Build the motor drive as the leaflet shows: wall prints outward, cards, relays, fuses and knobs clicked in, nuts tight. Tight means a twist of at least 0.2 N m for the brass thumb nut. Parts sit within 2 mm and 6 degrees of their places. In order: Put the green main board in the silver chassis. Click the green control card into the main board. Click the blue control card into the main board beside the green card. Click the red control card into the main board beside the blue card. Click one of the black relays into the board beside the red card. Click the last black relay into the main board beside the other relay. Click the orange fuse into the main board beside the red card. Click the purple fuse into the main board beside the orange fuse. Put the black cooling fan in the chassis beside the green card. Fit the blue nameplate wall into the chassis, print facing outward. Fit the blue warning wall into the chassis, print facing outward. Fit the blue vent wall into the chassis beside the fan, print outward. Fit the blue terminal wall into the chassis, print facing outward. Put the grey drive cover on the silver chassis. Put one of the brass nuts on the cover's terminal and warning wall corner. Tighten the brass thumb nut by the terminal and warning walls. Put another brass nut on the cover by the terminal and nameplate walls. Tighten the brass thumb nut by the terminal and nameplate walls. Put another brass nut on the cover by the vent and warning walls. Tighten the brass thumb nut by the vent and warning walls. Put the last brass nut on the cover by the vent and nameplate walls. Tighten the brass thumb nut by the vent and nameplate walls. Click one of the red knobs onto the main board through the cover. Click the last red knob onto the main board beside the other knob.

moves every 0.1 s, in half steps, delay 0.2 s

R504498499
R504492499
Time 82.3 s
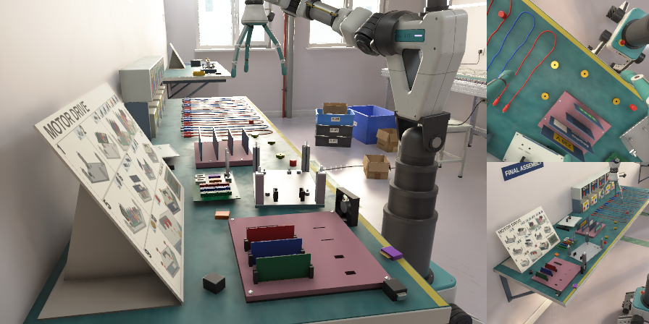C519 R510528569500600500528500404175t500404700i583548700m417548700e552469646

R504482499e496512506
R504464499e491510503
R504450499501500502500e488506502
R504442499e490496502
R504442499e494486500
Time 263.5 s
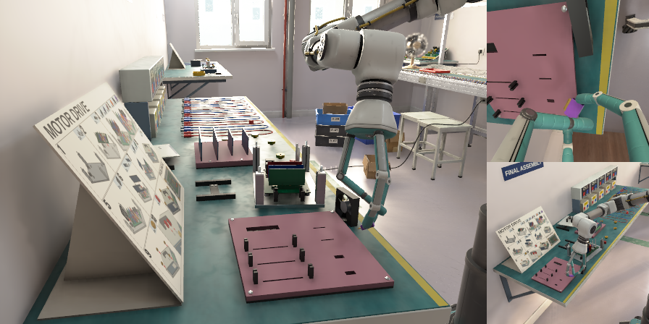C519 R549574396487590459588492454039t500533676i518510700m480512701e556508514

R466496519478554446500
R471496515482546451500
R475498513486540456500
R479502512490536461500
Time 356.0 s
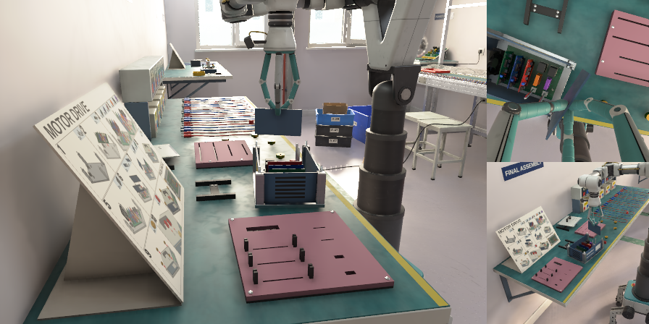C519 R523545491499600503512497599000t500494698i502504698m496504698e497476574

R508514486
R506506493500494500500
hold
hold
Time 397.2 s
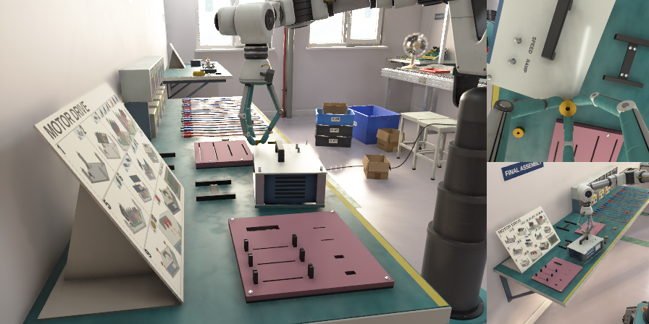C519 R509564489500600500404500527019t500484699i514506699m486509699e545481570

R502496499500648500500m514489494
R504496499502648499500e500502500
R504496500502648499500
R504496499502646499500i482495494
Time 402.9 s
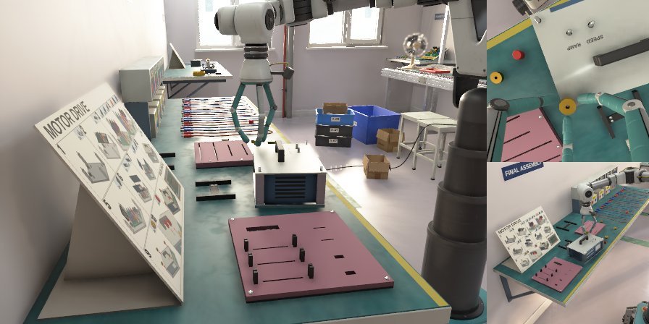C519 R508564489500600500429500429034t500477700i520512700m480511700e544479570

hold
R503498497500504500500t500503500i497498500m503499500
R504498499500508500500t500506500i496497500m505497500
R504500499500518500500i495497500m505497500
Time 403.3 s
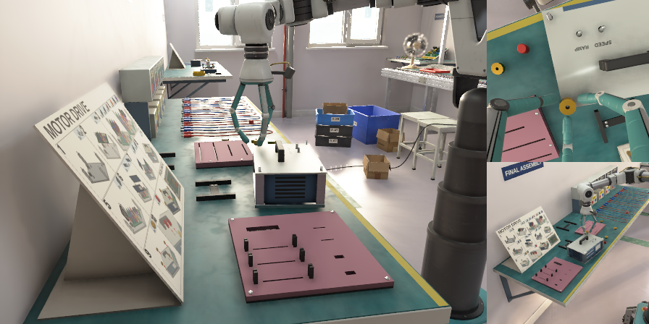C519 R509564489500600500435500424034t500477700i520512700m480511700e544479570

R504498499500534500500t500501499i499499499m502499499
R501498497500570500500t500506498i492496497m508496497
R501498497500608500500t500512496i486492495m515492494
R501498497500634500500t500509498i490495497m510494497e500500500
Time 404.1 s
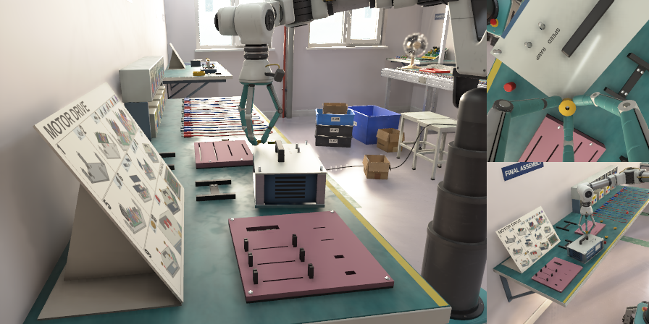C519 R509564489500600500400500495020t500483699i514507698m486509699e544480569

R502496499500648500500i483493494
R504498499501648502500t500512496m517487493
R504498499501648502500t500513496i482493494
R504496499500648500500
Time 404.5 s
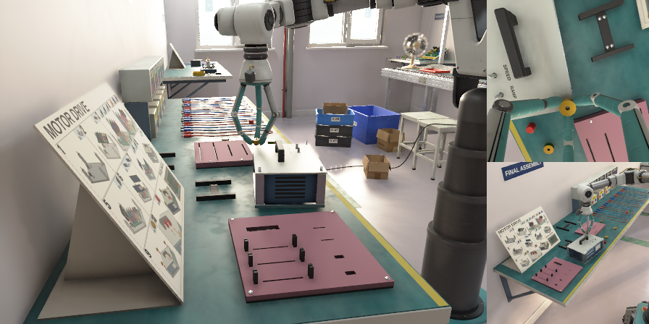C519 R509564489500600500432500574019t500484698i514507698m486509699e544481569

R504496499498646501500i481493493m518486492
R504498499498646501500t500514496i480493493
R504498499500648500500t500514495i480492492m519486491
R504496499500648500500i479492492m519485491
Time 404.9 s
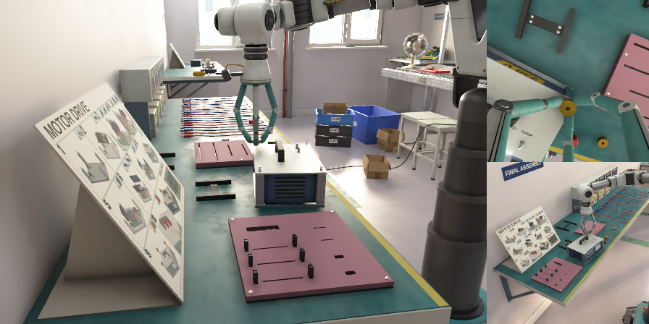C519 R508564489500600500514500599019t500484698i514507698m486509699e545483570

R504498499500648500500m520485491
R503496497500648500500t500516494i477491491m522484490
R503496497500648500500
R503496497500648500500i476491491
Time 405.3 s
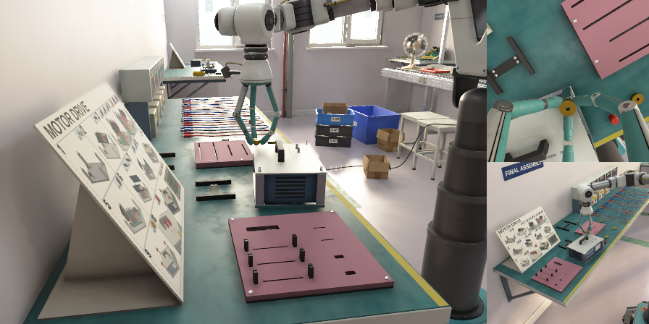C519 R509564489500600500585500552019t500484698i514507698m486509699e545485570

R503496497500648500500e503506501
R503496497500648500500
R503496497500646500500
R503498497500646500500
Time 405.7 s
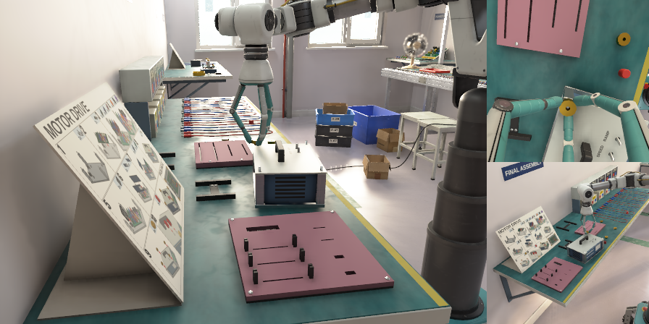C519 R509564489500600500594500467019t500485698i513507698m486509699e546487570

R503496497501648502500
R501496497501648502500
R500496496500640500500
R501496497498598501500
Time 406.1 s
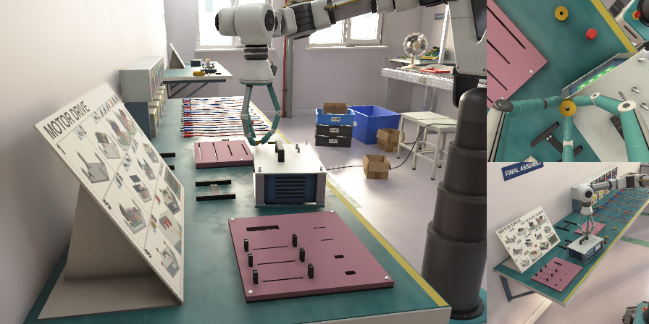C519 R509564489500600500535500406019t500484698i513507698m486509699e546489569

R501496497500552500500i476493491m522484490
hold
hold
hold
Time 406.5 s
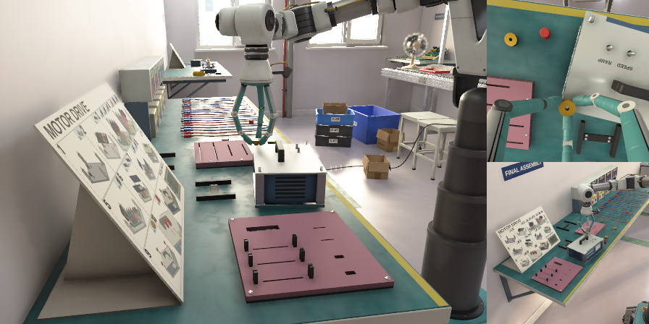C519 R509564489500600500472500404019t500484698i513507698m486508699e547491569

R500496500499496503500t500513496i483494494m517489493
R498496501499486503500t500504499i494498498m506496498
R498496501501448502500t500499500i501500500m499500500
R498496501501406502500t500499500i501501500m499501500
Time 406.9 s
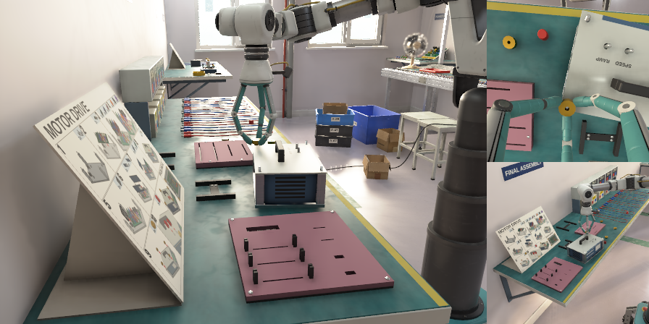C519 R509564489500600500471500404019t500484698i512508698m485507699e547491569

R498496501502376499500t500499500i501501500m498501500
R500496500502364499500t500499500i501501500m498502500
R502498499500360500500t500497500i502500500m497502500
R502498499501360502500t500498500
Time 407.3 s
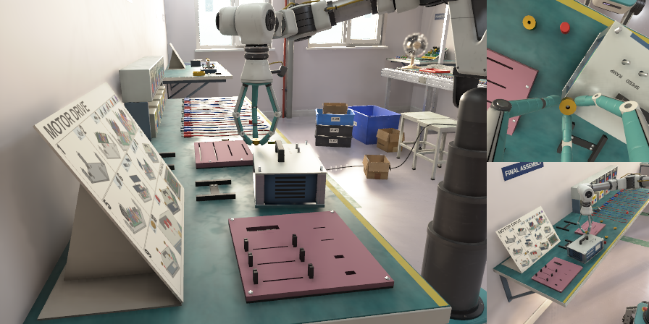C519 R509564489500600500515500401024t500482699i515510699m483508699e547490569

R503498501501360502500i502499499
R504496499501360502500
R504498499502360499500i500500499
R501498497502362499500i501501500m499501500
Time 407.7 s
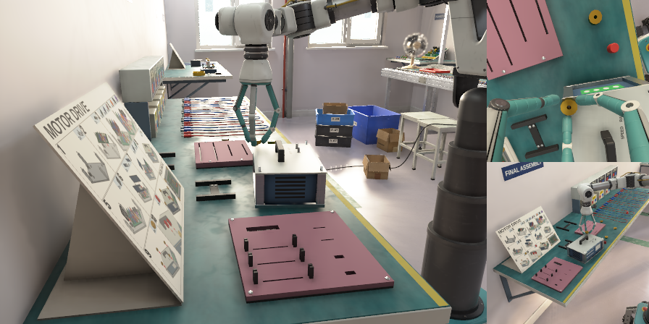C519 R508564489499600500583500445029t500479699i517511699m481510699e546488570

R502498499502362499500t500498500i502501501e496482501
R502498499500360500500i503501501
R502496499501360502500t500497500m499501500
R504498499501360502500t500499501
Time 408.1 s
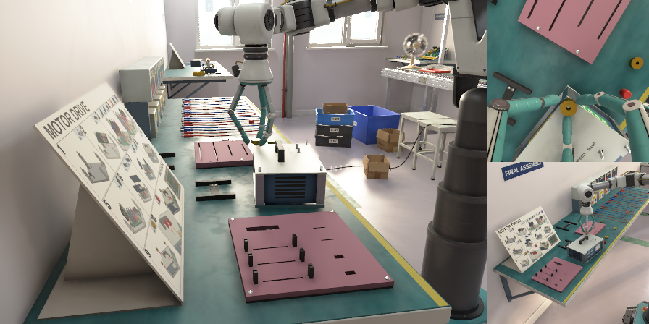C519 R508564489500600500597500524030t500479699i518511698m480511699e545486569

R503496497500360500500t500499501
R504498499500360500500
R502498499500362500500
R502498499501362502500
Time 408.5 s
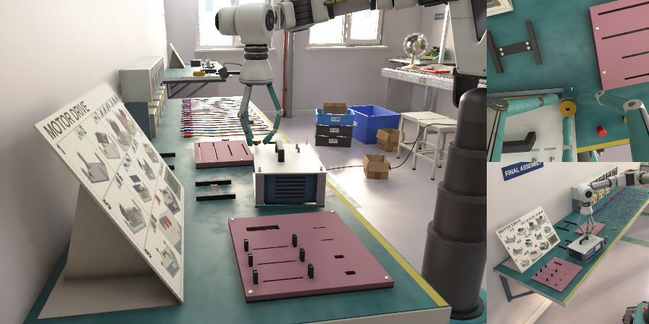C519 R508564489499600500547500588034t500476699i520512699m479511699e545483570

R502498499503360501500
R503496497502360499500
R503496497502360499500
R503496497500360500500
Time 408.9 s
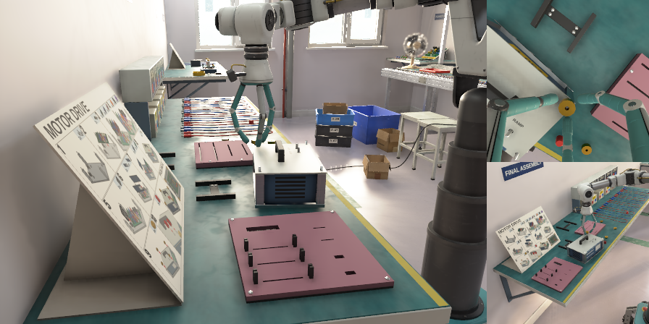C519 R508564489499600500466500594034t500476700i520512699m479511699e545482570

R504498499500360500500
R502498499500362500500
R502498499500362500500
R502498499501360502500
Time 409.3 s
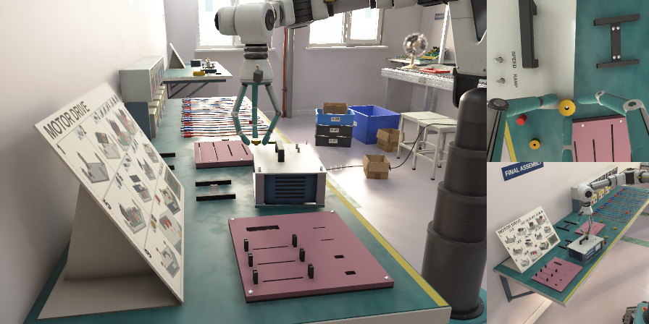C519 R508564489500600500408500538034t500476700i520512699m479511699e545481570

R504498499503360501500
R504498499503368501500
R504498499502408499500
R502496499500452500500
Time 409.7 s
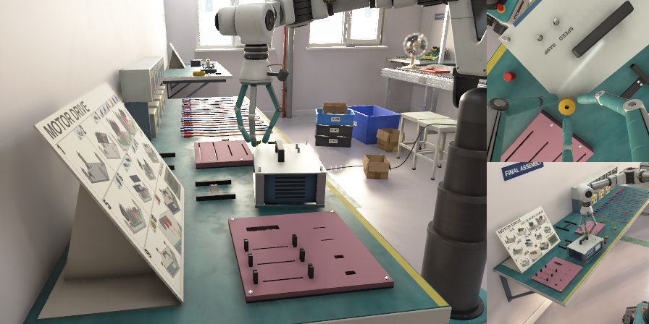C519 R508564489499600500410499457034t500476700i520512699m479511699e544480570

hold
R502496499500496500500
Ri501500501
hold
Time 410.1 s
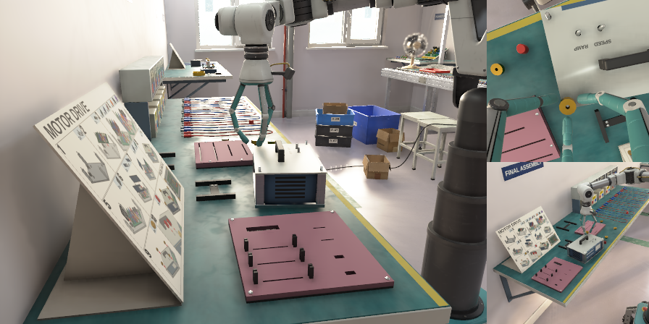C519 R508564489500600500434500425034t500476700i520512699m479511699e544479570

Rt500503500i499499501m502500501
R503498497500504500500t500505500i495498500m504498501
R505500496500508500500t500505500i495497500m504498500
R505500496500518500500t500505500i495497500m505497500e500496500
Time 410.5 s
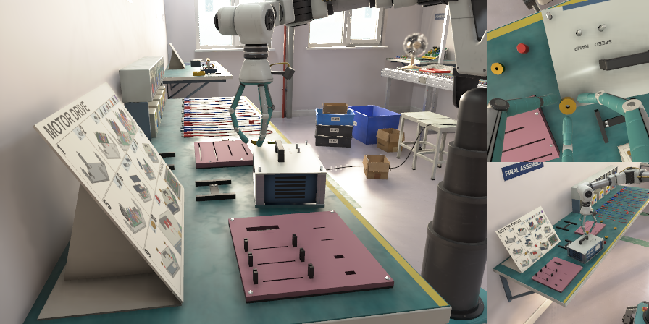C519 R508564489500600500434500425033t500478700i520511700m480512700e544479570

R504498499500532500500t500503499i496497499m505497499
R503496497500570500500t500509497i489494496m511494496
R503498497500608500500t500513495i484492493m516491493
R503498497500634500500i486493494m513492494
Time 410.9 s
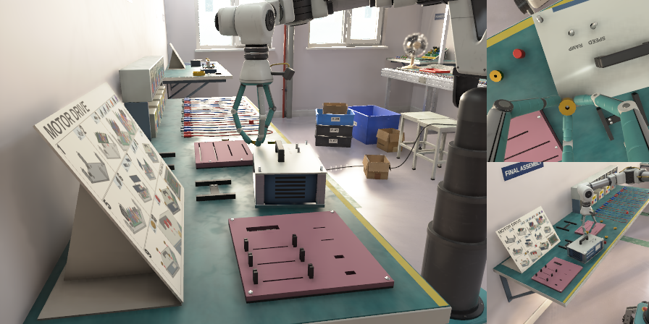C519 R509564489500600500425500434023t500481700i515508700m485509700e544479569

R501496497498644501500t500512496i486493494m514491494
R502496499498646501500m514490494
R502496499500648500500i486494495m514489494
R502496499500648500500
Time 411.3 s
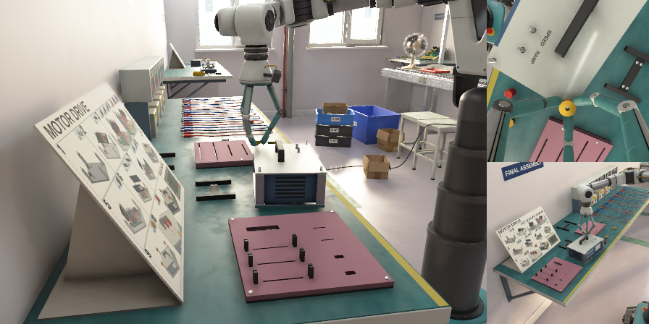C519 R509564489500600500400500506020t500483698i514507698m486509699e544480569

R502496499500648500500
R504496499500648500500
R504496499500648500500
R504496499500648500500
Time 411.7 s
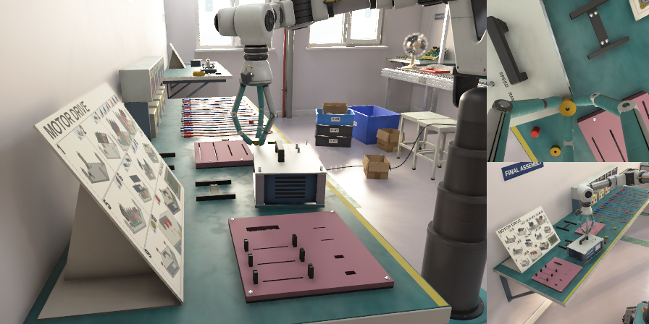C519 R509564489500600500441500581020t500484698i514507698m486509699e545482569

R504496499500648500500i485495494m514488494e501504504
R504496499500648500500
R504496499500646500500
R506496498500646500500
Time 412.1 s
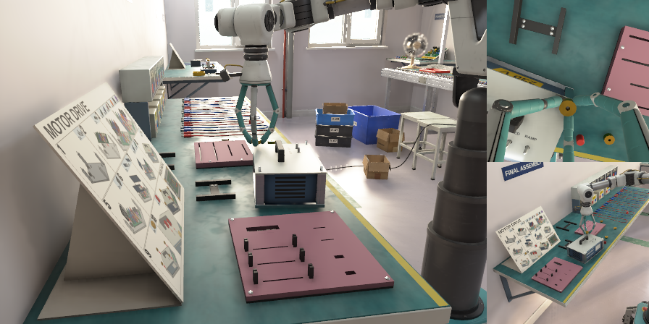C519 R509564489500600500525500597020t500484698i514507699m486509699e545483570

R506496498500648500500t500513496i482493494m516486493
R505496496500648500500t500515495i479492492m518485492
R505496496500648500500t500517494i477491491m520483490
R505496496500648500500
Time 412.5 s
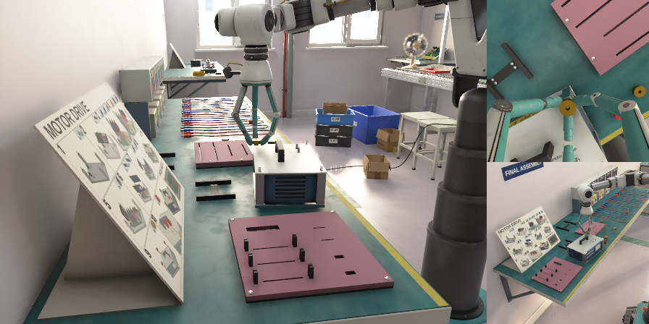C519 R509564489500600500591500542019t500484698i514507698m486509699e545485570

R503496497500648500500
R502496495500646500500
R502496495500646500500
R502496495500648500500
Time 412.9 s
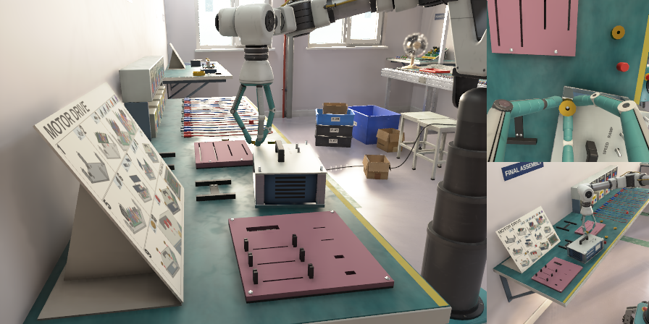C519 R509564489500600500590500457019t500484698i513507698m486508699e546487570

R502496495500648500500
R500496496500648500500
R500496496501640502500e503506501
R501496497501598502500
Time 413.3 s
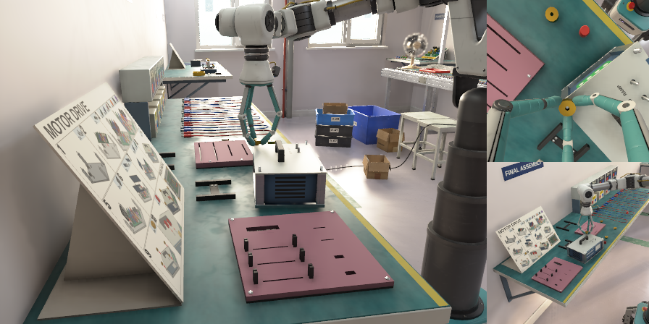C519 R509564489500600500524500403019t500484698i513507698m486508699e546490569

R501496497501552502500
hold
R501496497498504501500
hold
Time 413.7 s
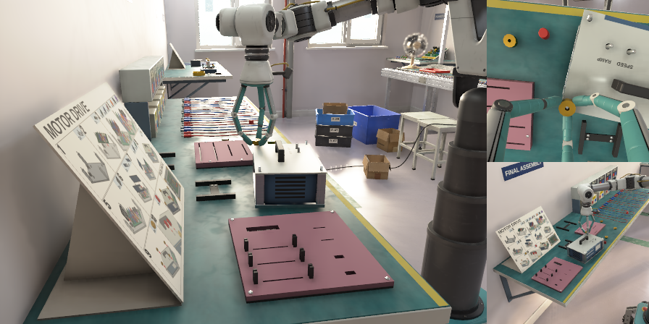C519 R509565489500600501471501404019t500484698i513507698m486508699e546491569

hold
R501496497500496500500t500513496i483494494m516488493
R501496497500486500500t500504499i494498498m505496498
R501496497500448500500t500499500i501500500m499500500
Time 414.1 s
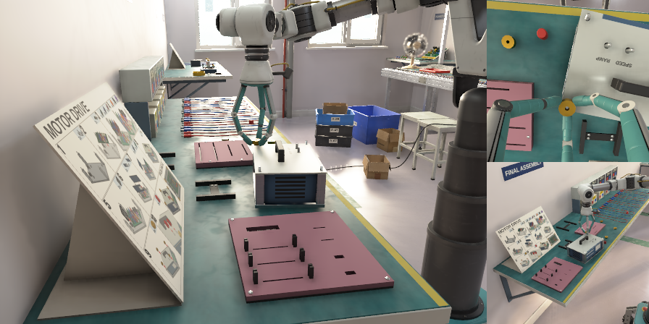C519 R509565489500600500470500405019t500483698i513507698m485508699e547491569

R501496497500406500500t500499500i501501500m499501500
R502496499501376502500t500499500i502501500m499502500
R502498499501364502500t500499500i502501500m499502500
R504498500503362501500t500497500i503501500m497502500
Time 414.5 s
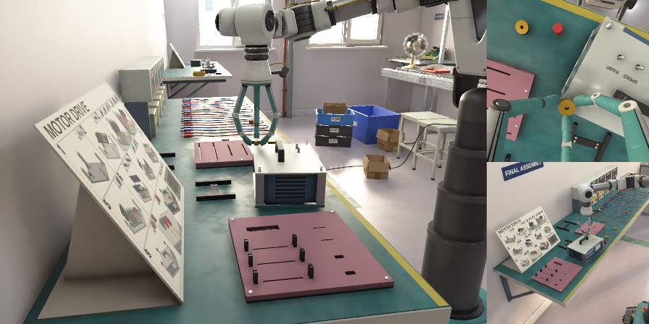C519 R509564488500600500505500400023t500481699i514508699m483508699e546490569

R503498501502360499500
R502498499502360499500i503501500
R502498499500360500500i503502500m499501500
R504498499500360500500t500499500m499501500
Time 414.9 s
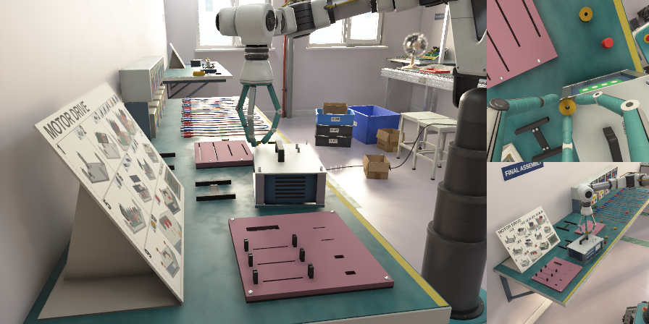C519 R509564489500600500577500436030t500478699i517509699m481510699e546488569

R504498499501360502500i502502501
R504498499501360502500m499501501
R502496499500360500500
R502496499500360500500
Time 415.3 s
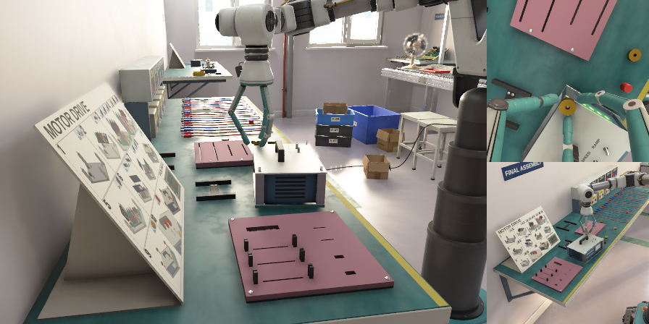C519 R509564489500600500599500514034t500477699i520512699m480511699e546486570

R502498499500360500500t500499501
R501498497501360502500
R502498499501360502500
R502496499501360502500
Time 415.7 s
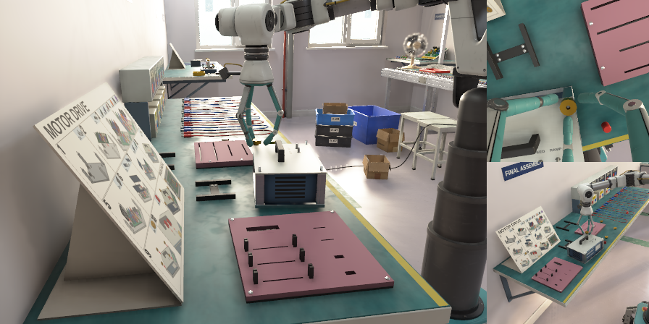C519 R509564489500600500556500583035t500476699i521512700m479512700e545485570

R502496499502360499500e498486501
R503496497502360499500
R503498497502360499500
R501498497500360500500
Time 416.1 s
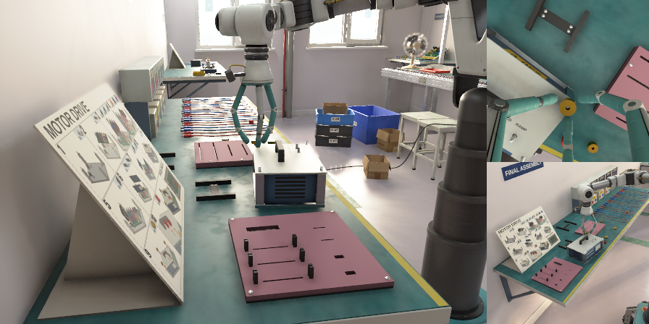C519 R509564489500600500476500597035t500476700i521512700m479512700e545483570

R502498499500362500500
R502498499500362500500
R504498499500360500500
R504498499500360500500
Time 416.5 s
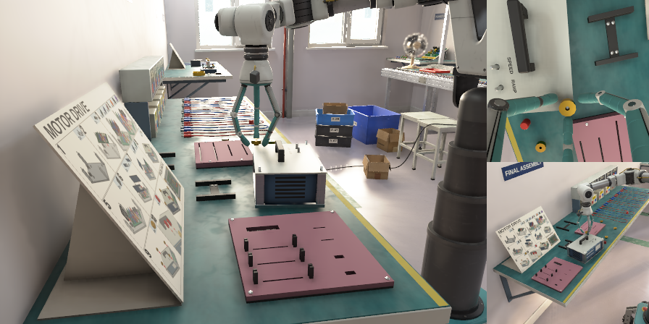C519 R509564489500600500412500547035t500476700i521512700m479512700e545481569

R504498499501360502500
R502498499501360502500
R502496499501368502500
R501496497502406499500
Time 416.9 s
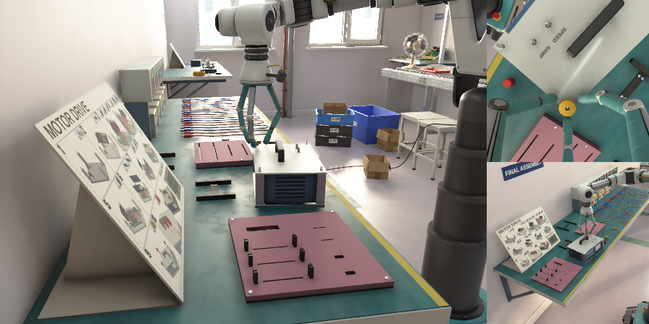C519 R509564489500600500406500466035t500476700i521512700m479512700e544480570

hold
R503498497
R504498499500496500500
hold
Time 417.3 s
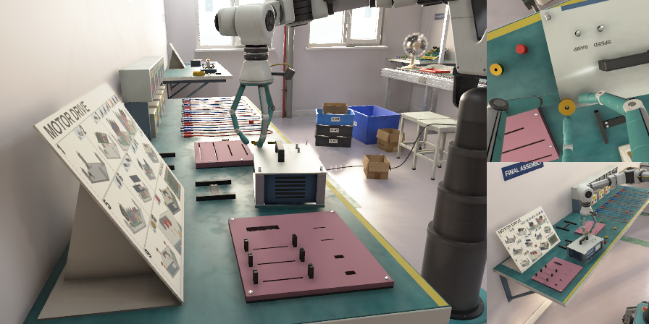C519 R509564489500600500435500424035t500476700i521512700m479512700e544479569

hold
R502496499500504500500t500504500i497498500m503498500
R502496499500508500500t500506500i495497500m505497500
R502496499500518500500t500506500m505497500
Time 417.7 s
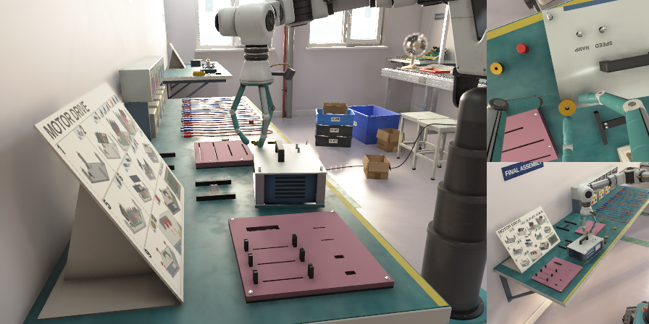C519 R509564489500600500435500424035t500476700i521512700m479512700e544479569

R502498499500534500500t500505500i495497500m504498500
R502498499500572500500t500506498i494497498m506496498
R504498499500610500500t500511496i488493495m513492495e501500504
R504498499500636500500
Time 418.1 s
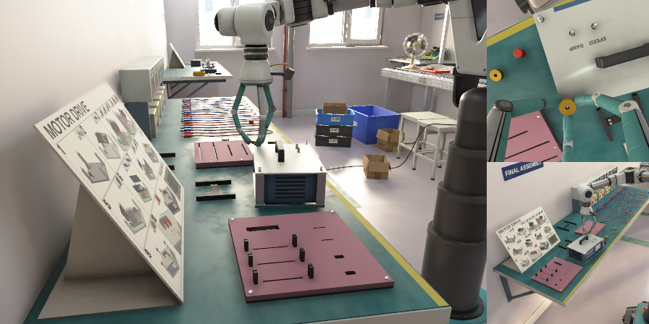C519 R509564489500600500425500434023t500482700i515509700m484509700e544480569

R504496499500644500500i489494496
R501496497498648501500t500511497i487492495m513492495
R501496497499648503500t500512496i485491494m515491494
R502496499501650502500
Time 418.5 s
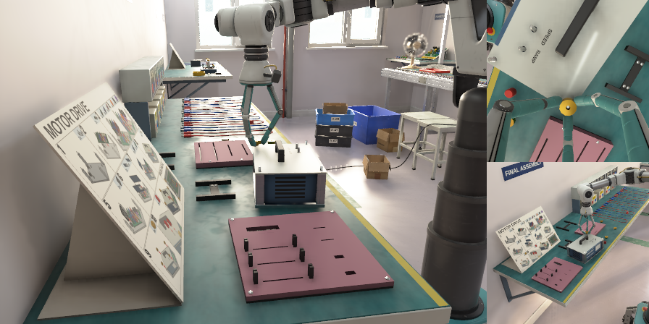C519 R509564489500600500400500506020t500484699i514508699m486508699e544480569

R502496499500650500500t500514495i483490493m517490493
R502496499500650500500t500516494i481489492m519489492
R502496499498648501500i479488491m520488491
R502496499500648500500t500517494m521488491
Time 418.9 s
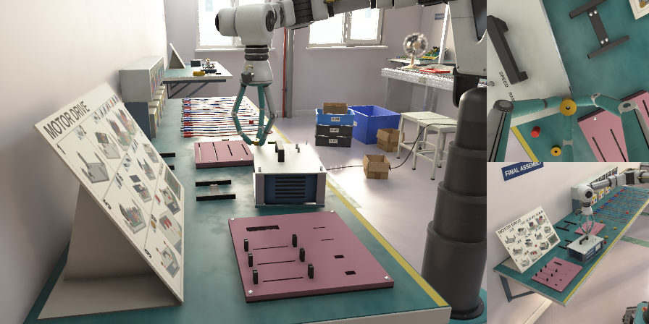C519 R509564489500600500442500581019t500484699i514508699m486508699e545482570

R502496499500646500500i478487491m522487491
R502496499500632500500t500518494i477487490
R502496499500612500500e501502504
R503496501500590500500
